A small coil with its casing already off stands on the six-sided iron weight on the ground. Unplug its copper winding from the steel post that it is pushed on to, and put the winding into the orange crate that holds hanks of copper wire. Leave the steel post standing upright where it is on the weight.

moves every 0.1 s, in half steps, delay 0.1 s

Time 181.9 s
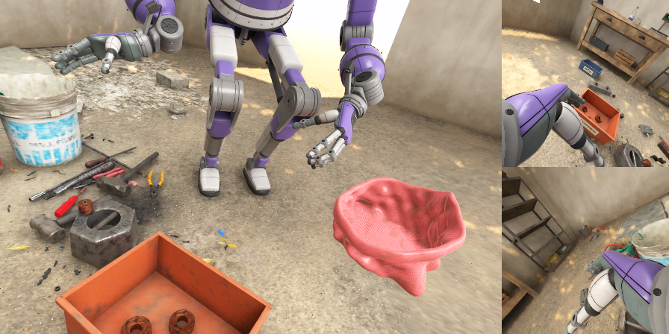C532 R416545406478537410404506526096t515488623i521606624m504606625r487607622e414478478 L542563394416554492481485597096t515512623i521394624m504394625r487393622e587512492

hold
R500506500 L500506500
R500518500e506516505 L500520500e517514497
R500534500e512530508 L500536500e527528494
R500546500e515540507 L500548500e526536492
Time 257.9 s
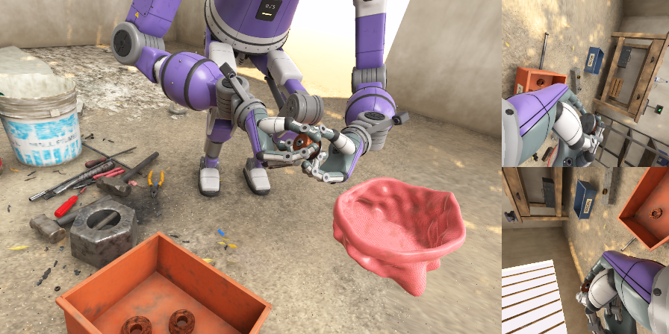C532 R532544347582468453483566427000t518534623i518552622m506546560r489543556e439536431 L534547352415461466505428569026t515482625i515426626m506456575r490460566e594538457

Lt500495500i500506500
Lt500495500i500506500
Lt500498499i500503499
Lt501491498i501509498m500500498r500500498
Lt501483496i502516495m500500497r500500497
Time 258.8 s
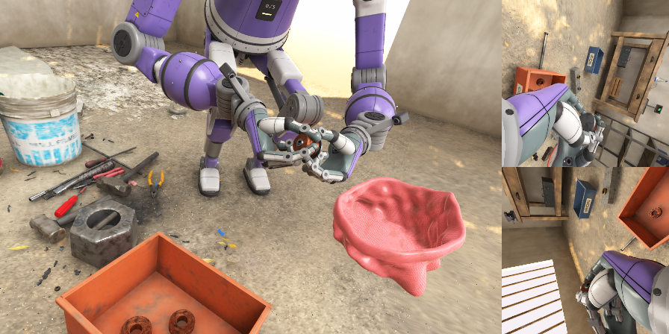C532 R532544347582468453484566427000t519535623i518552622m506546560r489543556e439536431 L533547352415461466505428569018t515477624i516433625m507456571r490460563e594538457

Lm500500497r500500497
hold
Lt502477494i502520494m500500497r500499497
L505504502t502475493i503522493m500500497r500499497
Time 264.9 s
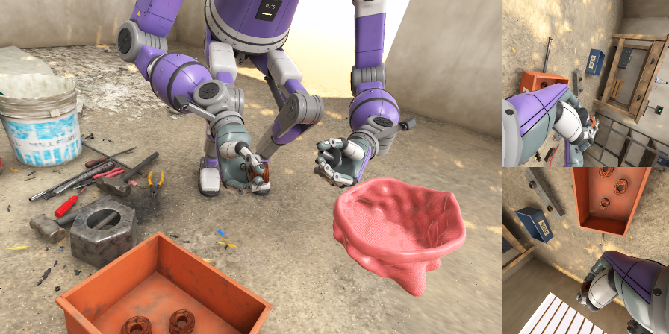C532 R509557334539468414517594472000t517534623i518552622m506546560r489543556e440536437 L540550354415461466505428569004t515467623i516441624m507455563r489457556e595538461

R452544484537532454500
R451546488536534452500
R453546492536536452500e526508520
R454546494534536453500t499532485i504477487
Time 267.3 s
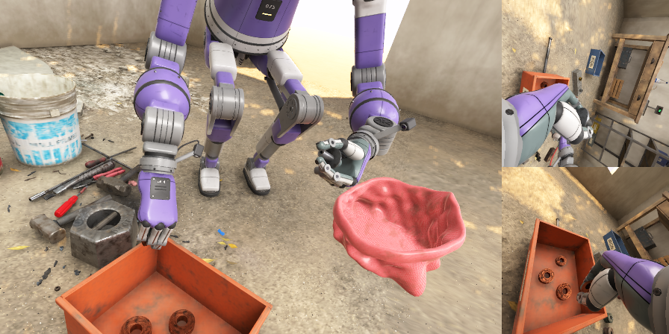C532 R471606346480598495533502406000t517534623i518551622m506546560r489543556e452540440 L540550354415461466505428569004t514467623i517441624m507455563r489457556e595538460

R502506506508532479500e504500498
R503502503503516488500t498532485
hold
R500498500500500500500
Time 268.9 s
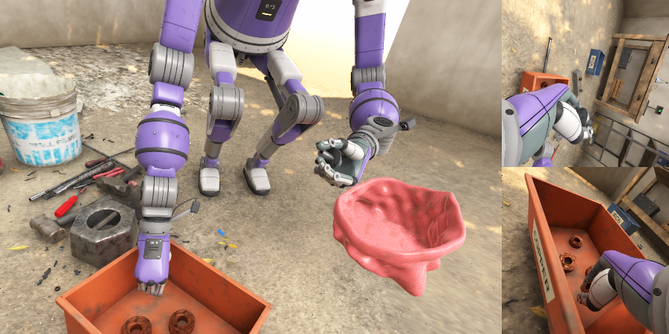C532 R471647347495600503515504401000t516533623i518551622m506546560r489543556e461542419 L540550354415461466505428569004t514467623i517441624m507455563r489457556e595538461

R501530502
R500518500
R500508500
hold
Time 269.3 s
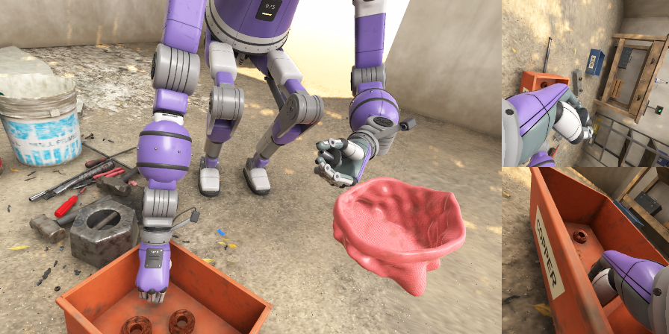C532 R471653347495600503515504401000t516533623i518551622m506546560r489543556e466540407 L540550354415461466505428569004t514467623i517441624m507455563r489457556e595538461

hold
hold
Rt499517494i502488494m500500502
Rt501500500i500499500m500500501
Rt500499500i500501500
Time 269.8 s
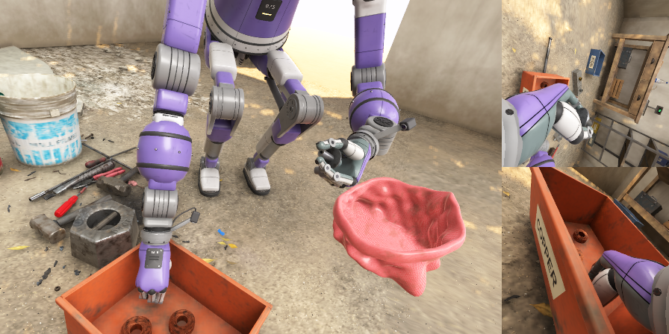C532 R472653347494600503515504401001t516532623i518552622m506546560r489543556e466540407 L540550354415461466505428569004t514467623i517441624m507455563r489457556e595538461

Rt500499500i499501500
hold
Ri499500500
Rt499496500i499508501m500498503r500499502
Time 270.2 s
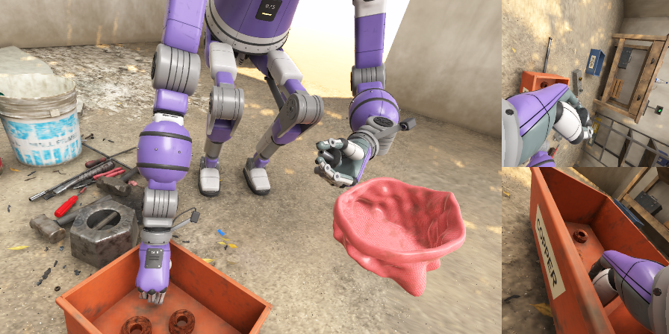C532 R472653347494600503515504401005t517530624i517554623m506546560r489543556e466540407 L540550354415461466505428569004t514467623i517441624m507455563r489457556e595538461

Rt498493500i498514502m500496507r500499505
Rt497492500i498517502m500499509
Rt498496501m500498507r500499505
R498502501t500499501i500504501m500501507r500499505
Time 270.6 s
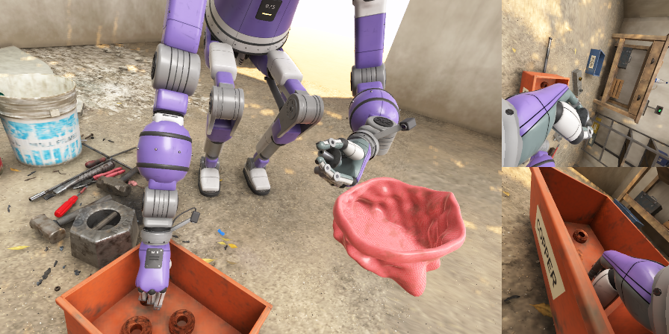C532 R472653347494600503515504401020t515522624i515571625m506543569r489542561e466540407 L540550354415461466505428569004t514467623i517441624m507455563r489457556e595538461

Rt501501501i500499501
Rt501496500i500503500m500500502r501499503
Rt500496500m500500502
Rm500500501
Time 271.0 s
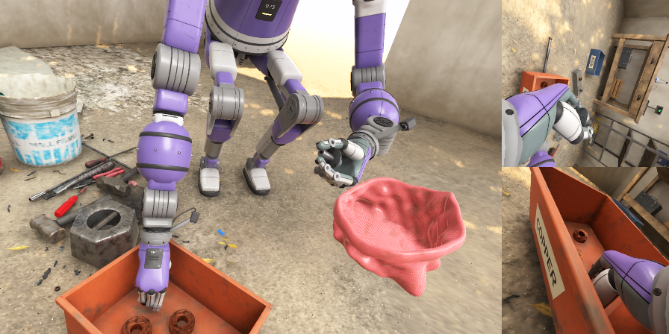C532 R471653347494600503515504401023t515520625i515574625m506543573r490541565e466540407 L540550354415461466505428569004t514467623i517441624m507455563r489457556e595538461

Rr500500501
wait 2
R500486500
R500468500
R500446500
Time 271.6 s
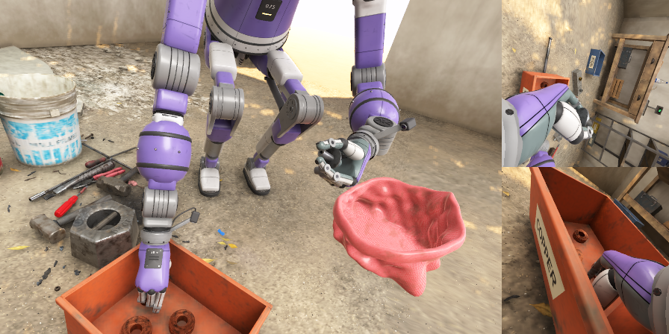C532 R471652347494600504515504401025t515519625i515575625m506543574r490541566e465541409 L540550354415461466505428569004t514467623i517441624m507455563r489457556e595538461

R500428500
R498412501
R500396500
R502390499
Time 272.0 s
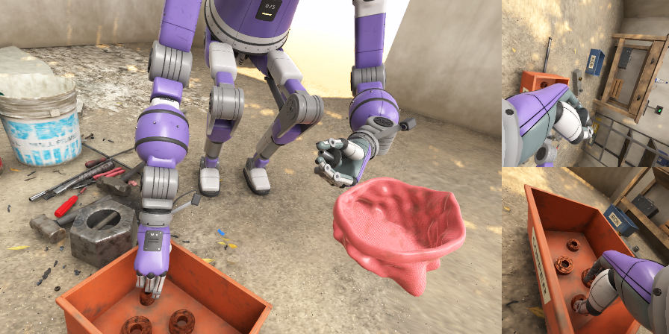C532 R471637347494600504515504401025t515519625i515575625m506543574r490541566e458542427 L540550354415461466505428569004t514467623i517441624m507455563r489457556e595538461

R499390498 Lt501492497i500506498
R499412498501496493500
R499440498501492487500
R501448497501488478500
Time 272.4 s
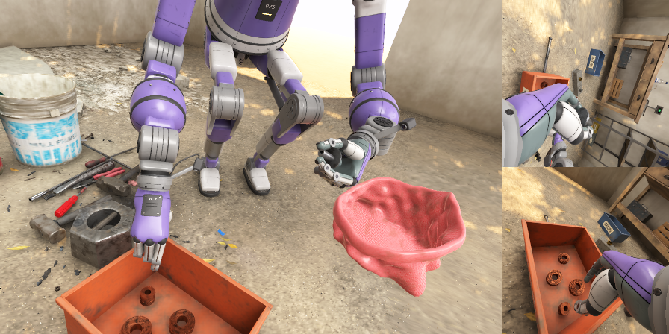C532 R471615347496600503516504401025t515519625i515575625m506543574r490541566e450540437 L540550354415461466505428569004t515467623i516441624m507455563r489457556e595538460

R503440497501482471500
R507434495501480467500
R510434493503480466500t500501500
R513434490503482466500i500499500
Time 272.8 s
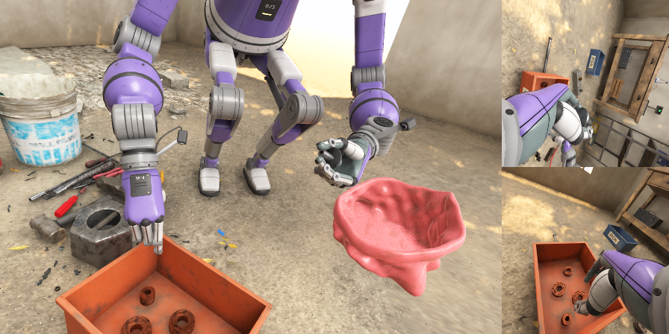C532 R473602347514599504528500404025t515519625i515575625m506543574r490541566e434534435 L540550354415461466505428569004t515466622i516441624m507455563r489457556e595538461

R517434489500482465500
R519438490500480465500
R521440489503480466500
R525442487503482466500
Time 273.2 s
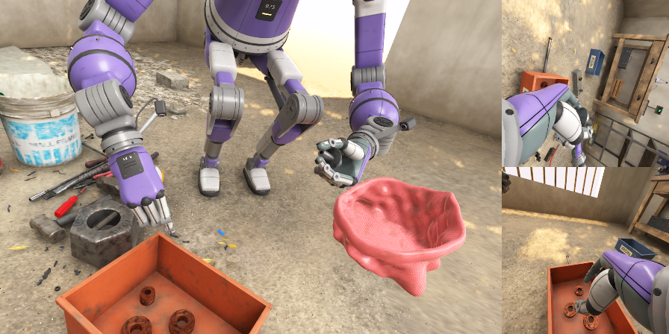C532 R478586345539591510542492410024t515520625i515574625m506543574r490541566e420524426 L540550354415461466505428569004t515466622i516441624m507455563r489457556e595538461

R528442488500482465500
R529442488500482465500
R532444489501482467500
R535448490501480467500t500503499i500498500
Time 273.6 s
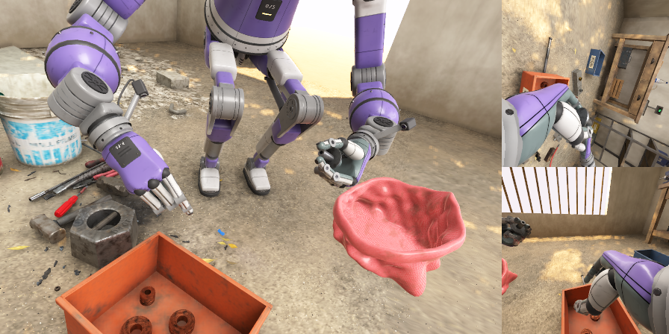C532 R484575343557581517550482415024t515520625i515574625m506543574r490541566e421524422 L540550354415461466505428569004t515466622i516441624m507455563r489457556e595538461

R539450490501480467500t500501500i500501500
R542452491501482467500t500503500i500499500
R545454494502482469500t500506499i500494499m500500498r500500498
R548458495502480469500t501510498i501490498m500500497r500500497
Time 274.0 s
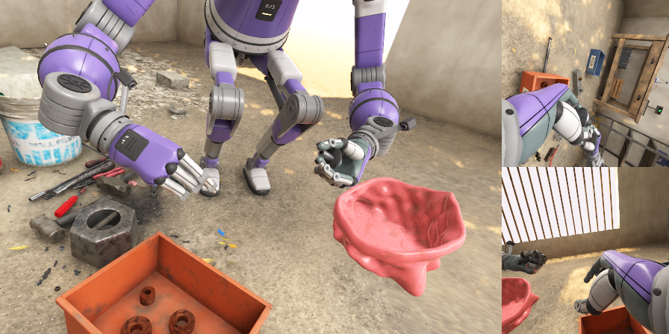C532 R494562342573562528556468424022t515522624i515574625m506543574r490541566e429529414 L540550354415461466505428569004t515466622i516441624m507455563r489457556e595538461

R550460494502480469500t500498500i500500501m500500501r500499500
R551464498502482469500r500500501
R555466501501482467500i499505501m500500502r500500502
R560470503501482467500
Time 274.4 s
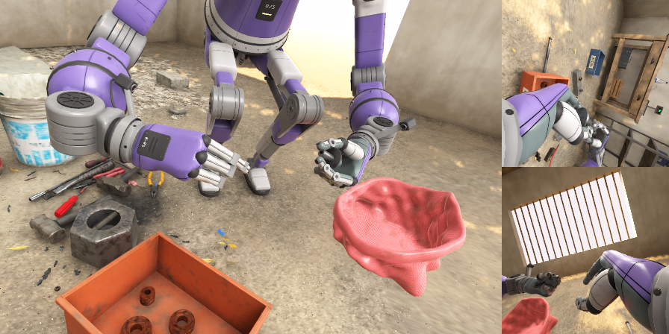C532 R504553341580546538558457431018t515524624i515571626m506543574r490540565e436532408 L540550354415461466505428569004t515466622i516441624m507455563r489457556e595538461

R563476506502480469500
R563482510501486478500
R563488515500494489500
R561494520
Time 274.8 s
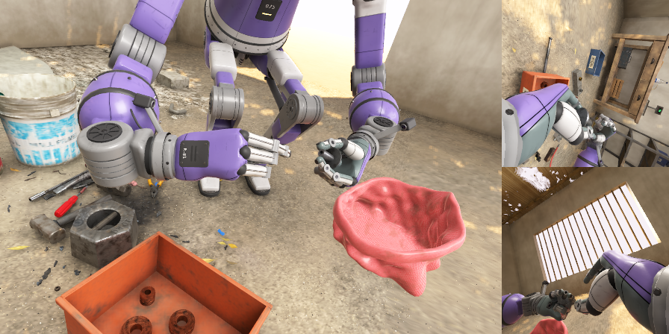C532 R517547343582528549556445438022t515521624i515573625m506543574r490540566e449535402 L540550354415461466505428569004t515466622i516441624m507455563r489457556e595538461

R552500521
R538504519
R528506514 Lt500493499i501506499
R515506509
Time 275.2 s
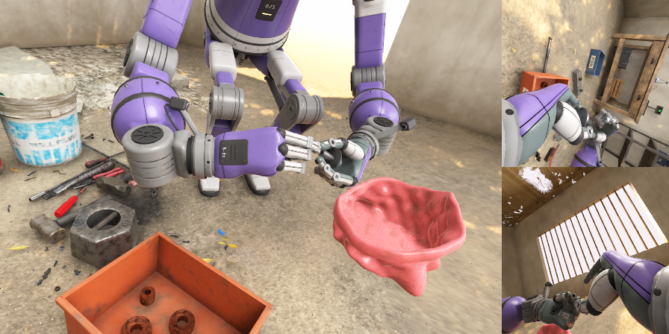C532 R529547347582527550555444438022t515521624i515573625m506543574r490540566e454537404 L540550354415461466505428569004t515466622i516441624m507455563r489457556e595538461

hold
hold
R516500506500496504500t500501500
R531504513501494508500t500504500i500497500
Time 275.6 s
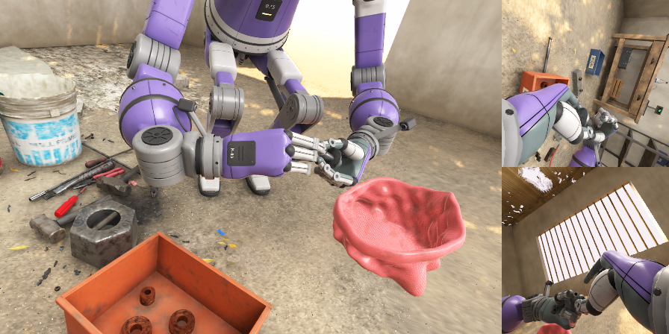C532 R531548348582527550555444438022t515521624i515573625m506543574r490540566e455538405 L540550354415461466505428569005t514467623i516440625m507455563r489457556e595538461

R535506516500494506500t501511498i501491498m500500498r500500498
R529508516502496504500t500501500i500499500m500501500r500499500
R521508515t500505499i500495499m500501500r500500499
R516506513t499497501i499502501m500500501r500500501
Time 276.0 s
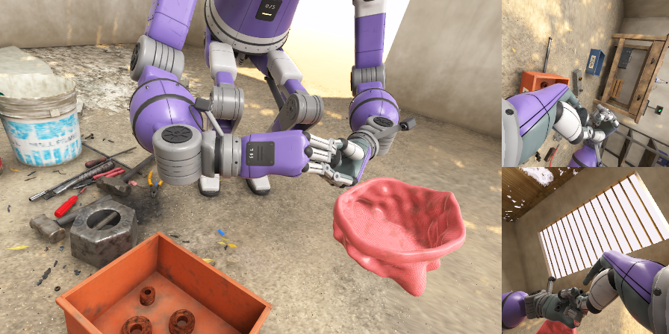C532 R537549351579530553560447440012t516528623i516567624m506543573r490540565e457538405 L540550354415461466505428569005t514467623i516440625m507455563r489457556e595538461

R513504510t500501500i500499500
R509504507t500508498i501492498m500500498r500500498
Rt500501500i500499500m500500501r500500501
Rt500497501i500502501r500500501
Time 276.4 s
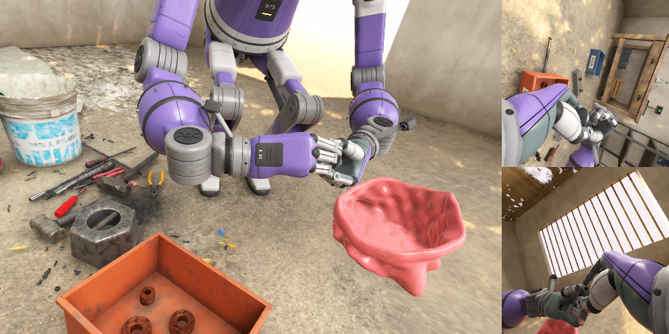C532 R540550354579530553560447440012t515528624i515567624m506543573r490540565e458539406 L540550354415461466505428569005t514467623i516440625m507455563r489457556e595538461

R500500500
hold
Rt500501500i500498500
R500502500498498501500t500504499i500497499m500500499r500500499
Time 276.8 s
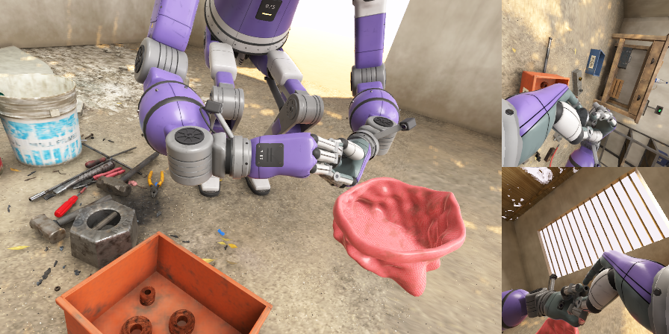C532 R540550354579530553560447440015t515526624i516568625m506543575r490540566e458539406 L540550354415461466505428569005t514467623i516440625m507455563r489457556e595538461

R499504498t500509498i500492498m500500497r500500497
Rt500504500i500496500m499500500r499500500
Rm500500501r500500501
Rt500500501i500499501
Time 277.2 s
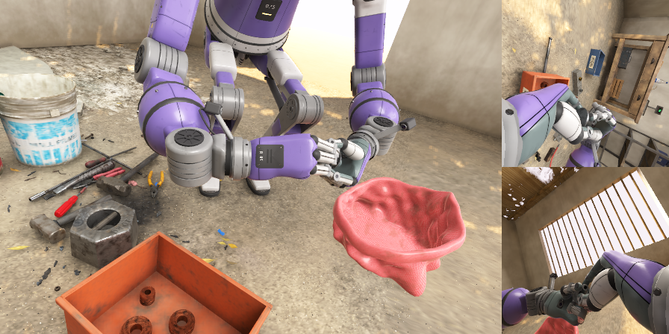C532 R540551353578531554561447441006t515532623i516563625m506543573r490540565e459539406 L540550354415461466505428569005t514467623i516440625m507455563r489457556e595538461

Rt500502501i500497501
Rt500504500i500496500
Rt500504500i500495500
Rt500505500i501494500
Rt500503499i501496499
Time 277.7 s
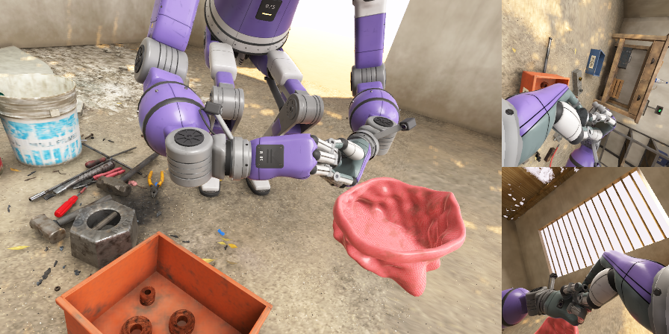C532 R540551353578531554561447441003t515534625i516560626m507543574r490540566e459539406 L540550354415461466505428569005t514467623i516440625m507455563r489457556e595538461

Rt501509497i502491496m500500498r500500498
Rt501514495i502486494m500500497r500500497
Rt501514495
Ri502486495m500500497r500500497
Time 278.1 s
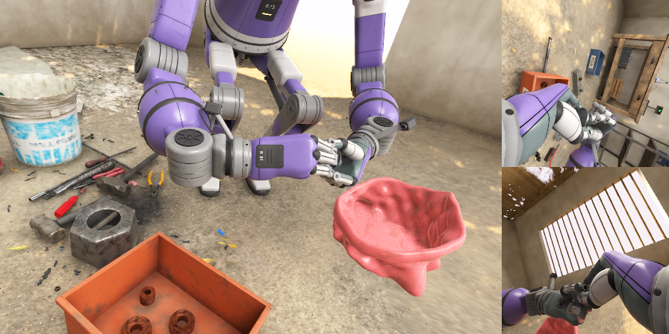C532 R540551354578531554561447441001t515535624i516559625m507543573r490540565e459539406 L540550354415461466505428569005t514467623i516440625m507455563r489457556e595538461

Rm500500497r500500497
Rm500500497
Rm500500497r500500497
hold
Rm500500497r500501497
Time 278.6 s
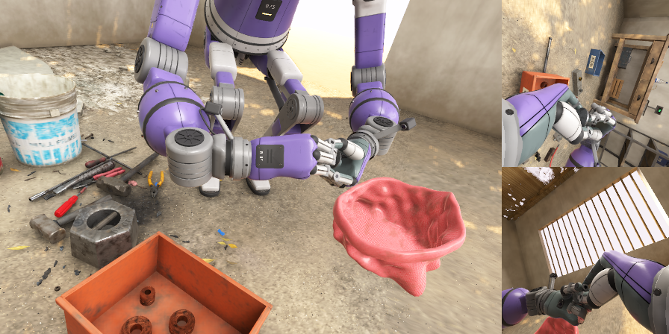C532 R540551354579531554561447441001t515535624i516559625m507544568r490540559e459539406 L540550354415461466505428569005t514467623i516440625m507455563r489457556e595538461

hold
Rm500500497r500501498 Lt501494498i501505498
Lt500498500i500502500
Rm500501498r500501499 Lt500501500i500499500
Lt500502500i500498500
L503500501t500499500i500501500
Rm500501499r500501499 L503502501t501500500i499500500
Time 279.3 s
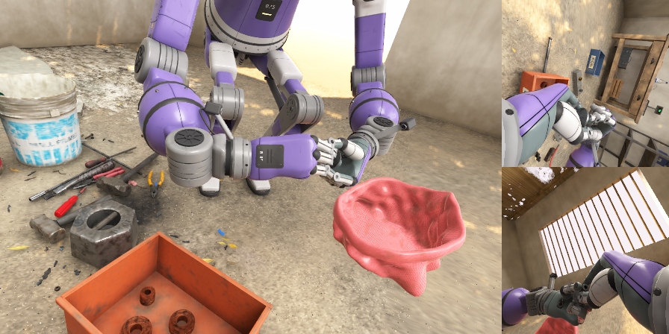C532 R540551354579531554561447441001t515535624i516559625m507545564r490542557e459539406 L540550354415461466505428569008t513469623i516439625m507455563r489457556e595538461

L505504502t500502500i499498500
L505504502t501509500i500491500m500502503r500502504
L506504504t501505500i500495500m500502504r500501505
L506504504t501509501i500491500m500502504r501502506
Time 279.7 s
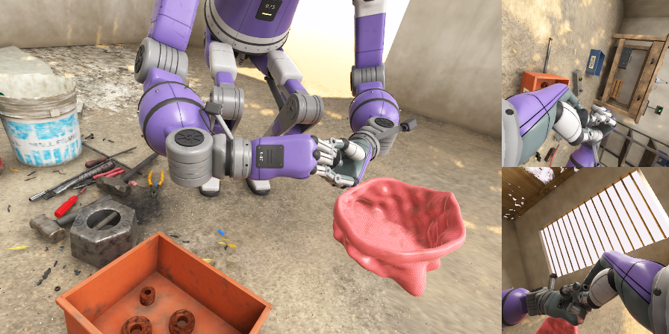C532 R540551354578531554561447441002t515535624i516559625m507546563r490543556e459539406 L541551354415461466505428569014t514474624i516433625m507456565r489458558e595538461

L508506503t501503501i500497500m500500506r501501505
L510506504t500508500i499492500m500500506r501501504
L510506504t500502500i499498500m499499506r500501503
L511506506t500507500i499493500r500500502
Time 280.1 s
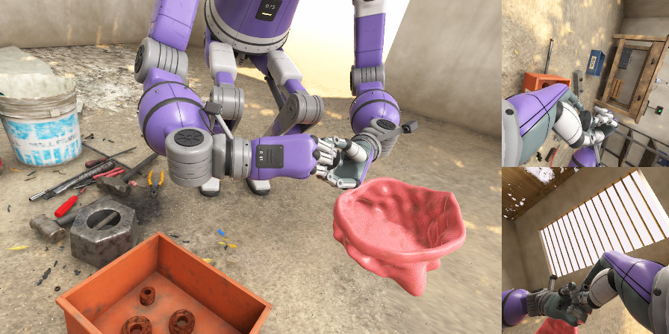C532 R540551353578531554561447441002t515535624i516559625m507546563r490543556e459539406 L542552355415461466505428569022t515479624i515428625m507457571r490459564e595538462

L511508506t500502500i500498500
L517510508t500506500i500494500m500500501r500500501
L522514510
L530518514
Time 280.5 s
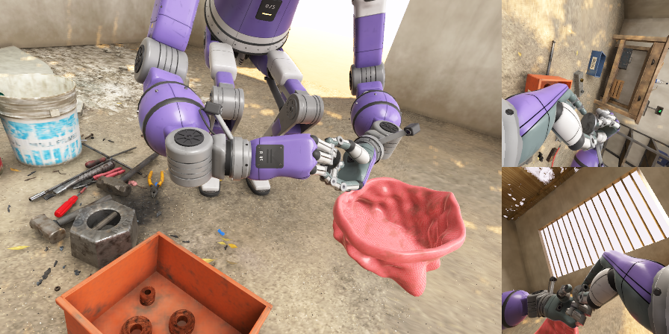C532 R540551353578531554561447441002t515535624i516559625m507546563r490543556e459539406 L545554357415461466505428569030t515484624i515422625m506456574r490460566e595537463

L536524517
L543528519
L544528521
L527516512
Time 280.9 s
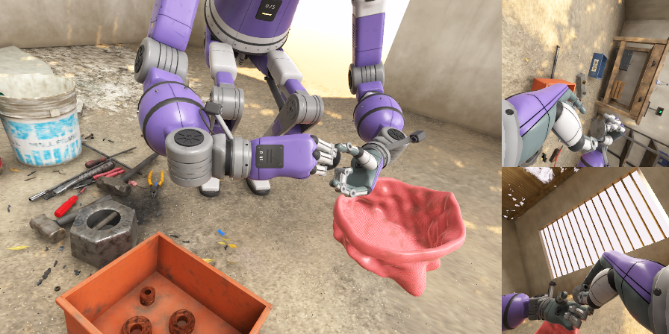C532 R540551353578531554561447441002t515535624i516559625m507546563r490543556e458539406 L554559361415461466505428569035t514488624i515419625m506457574r490460566e595537466

L510506504
hold
hold
R477502503
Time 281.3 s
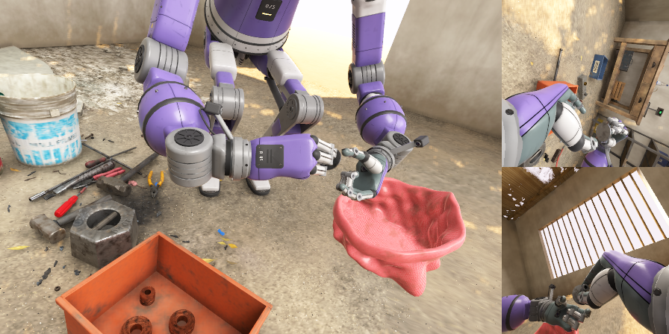C532 R540551353578531554561447441002t515535624i516559625m507546563r490543556e459539406 L557561362415461466505428569035t514488624i515419625m506457574r490460566e595537466

R453504507501502502500e463496511
R433508511501508508500t503513495
R417514515504518514500
R413518520506524519500
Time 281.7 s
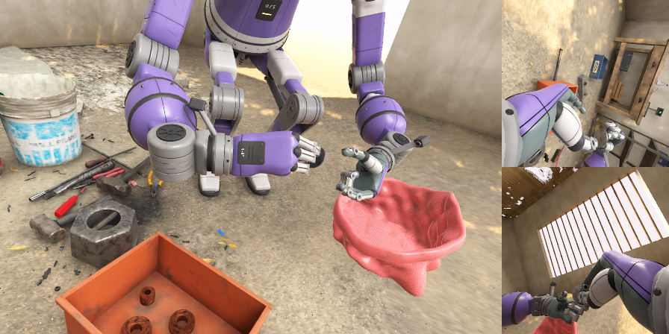C532 R532552355579533552561449439002t515535624i516559625m507546563r490543556e451538409 L556561362415461466505428569035t514488624i515419625m506457574r490460566e595537466

R414520523508526523500
R417522524508526523500
R417524524508528523500
R418526526508528523500
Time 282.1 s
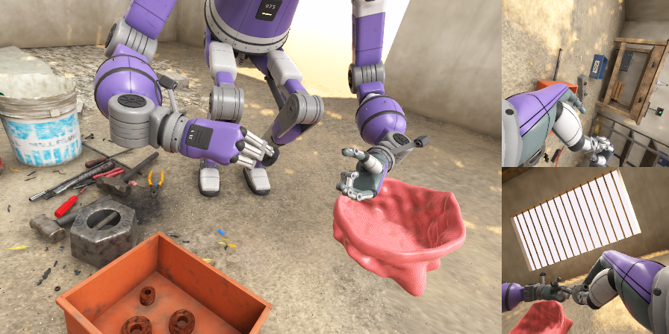C532 R513556359581543538555462426002t516535624i516558625m507546563r490543556e435534425 L556561362415461466505428569035t514488624i515419625m506457574r490460566e595537466

R422528526507526521500
R420532527507528521500
R422532526508528523500e460456565
R424532526508526523500
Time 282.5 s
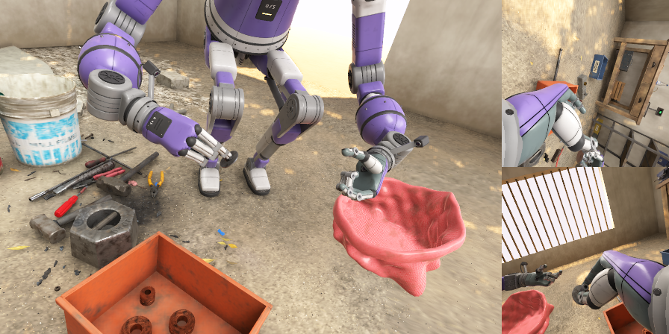C532 R495563364580555524543474414002t516535624i516558625m507546563r490543556e425527441 L556561362415461466505428569035t514488624i515419625m506457574r490460566e595537466

R425534528508526523500
R423536528508528523500
R425538528508528523500
R427538527508528523500
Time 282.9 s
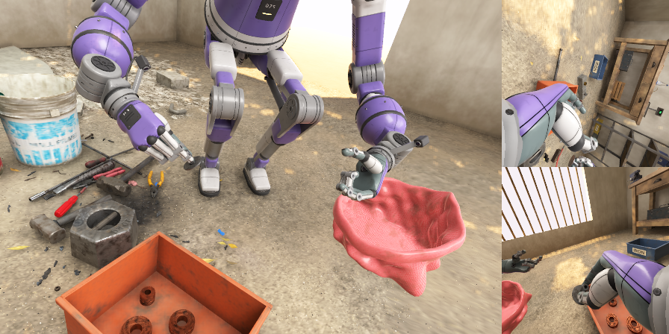C532 R478571369573568511528486405002t516535624i516558625m507546563r490543556e419517454 L556561362415461466505428569035t514488624i515419625m506457574r490460566e595537466

R429538528508526523500
R427540529506528526500
R430540525506528524500
R433542526508526523500
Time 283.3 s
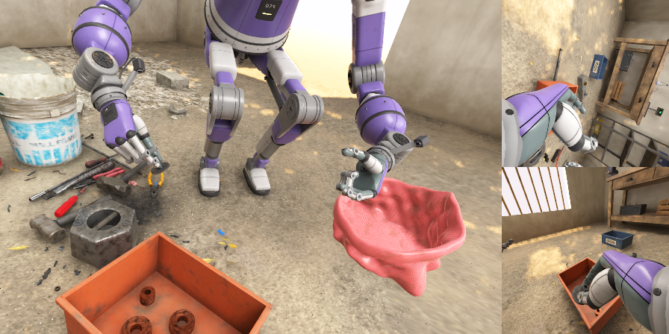C532 R462580375561579501509494401002t516535624i516558625m507546563r490543556e417510463 L556561362415461466505428569035t514488624i515419625m506457574r490460566e595537466

R429546528508528525500
R431546527506528524500
R433546526506528524500
R435548525508528523500
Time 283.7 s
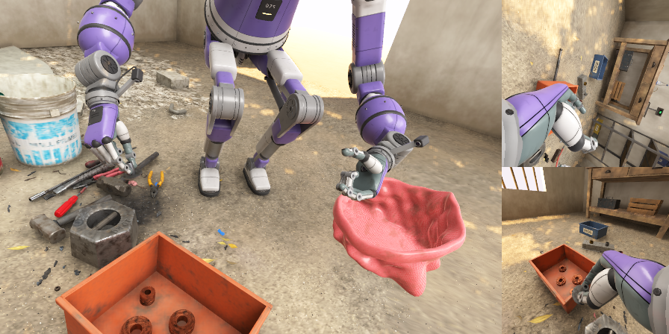C532 R444591381544590493486499401002t516535624i516558625m507546563r490543556e422509472 L556561362415461466505428569035t514488624i515419625m506457574r490460566e595537466

R435552525508528523500
R437556525508524523500
R438558524506520519500
R441558520505512511500
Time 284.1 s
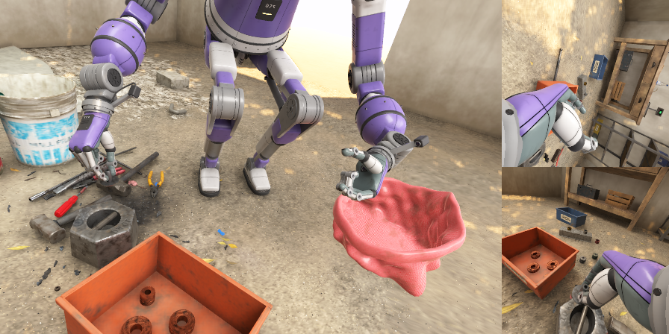C532 R431601386529595491470501405002t516535624i516558625m507546563r490543556e432515475 L556561362415461466505428569035t514488624i515419625m506457574r490460566e595537466

R445562519502504504500
R452562516
R454564520
R459562517501502502500e419474395
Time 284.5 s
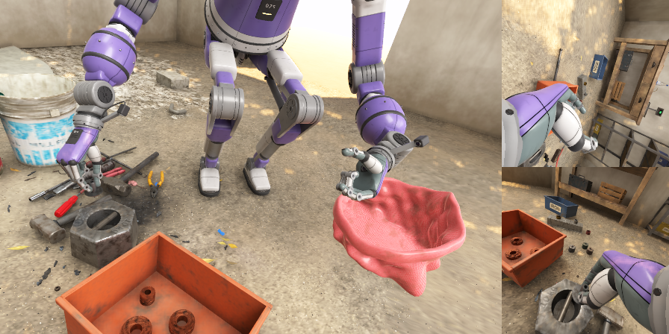C532 R419616390525596491465501406002t516535624i516558625m507546563r490543556e416511461 L556561362415461466505428569035t514488624i515419625m506457574r490460566e595537466

R461560515e464506411
R479552507
R490540502t501513496
R498524501
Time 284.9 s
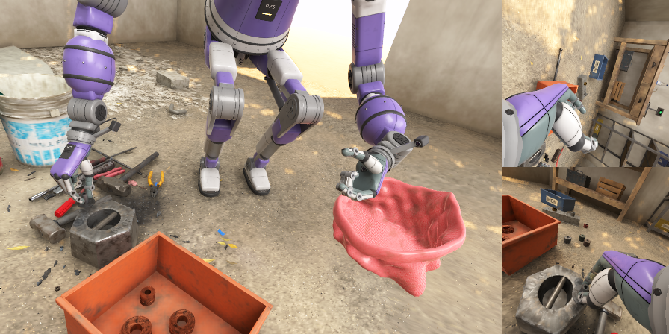C532 R412626393524597491464500407002t516535624i516558625m507546563r490543556e412512447 L556561362415461466505428569035t514488624i515419625m506457574r490460566e595537466

hold
R501502502
hold
hold
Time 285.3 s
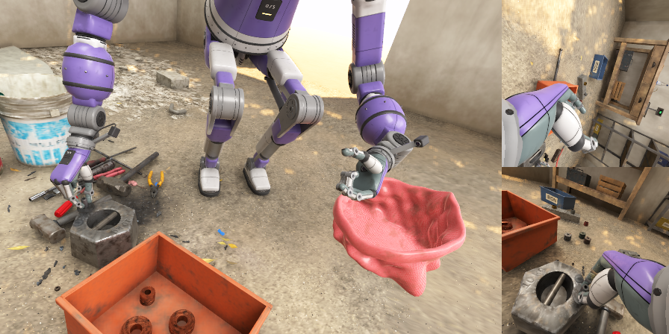C532 R412629393524597491464500407002t515535624i516558625m507546563r490543556e413515445 L556561362415461466505428569035t514488624i515419625m506457574r490460566e595537466

hold
R500502500
R500506500
R502510499500498500500
R500510500
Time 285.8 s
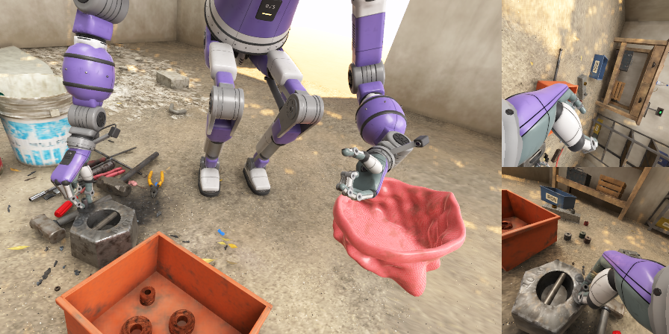C532 R412630393524597491464501407002t515535624i516558625m507546563r490543556e413515444 L556561362415461466505428569035t514488624i515419625m506457574r490460566e595537466

R499510498
R500508500
R500506500
R500506500
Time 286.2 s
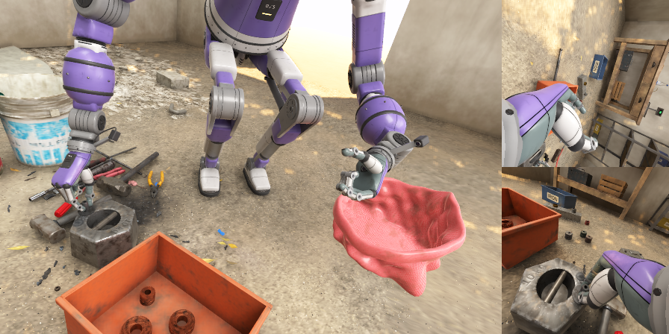C532 R412632393524597492465501406002t515535624i516558625m507546563r490543556e414517442 L556561362415461466505428569035t514488624i515419625m506457574r490460566e595537466

hold
R500500500
R501500502
hold
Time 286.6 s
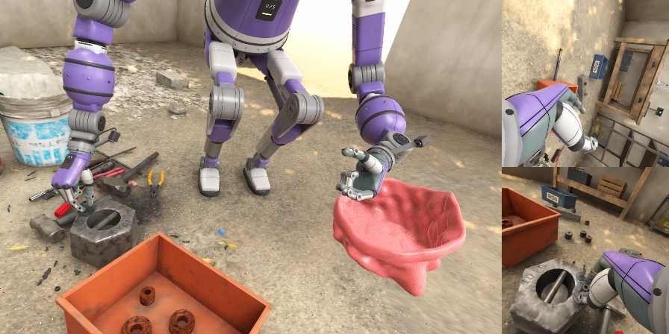C532 R412632393524597491465501406002t515535624i516558625m507546563r490543556e415517442 L556561362415461466505428569035t514488624i515419625m506457574r490460566e595537466

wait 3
Rt501509497i501491497
Rt500502499i500498499
Rt500499500i500501500
Rt500499500i500501500
Rt500498500i500502500
R500500500i500501500
Rt500497500i499503500
Rt500495500i499505500m500500503r500498504
